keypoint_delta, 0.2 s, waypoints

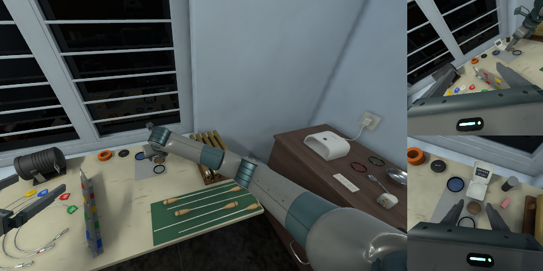R -222 574 597, -27 82 51, 88 0 47, 68. L -488 409 303, 2 37 93, 97 21 -10, 128. Camera 610, 0 60 80, 100 0 0

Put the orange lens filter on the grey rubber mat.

R499501501500500500500500500 L500500500500500500500500500
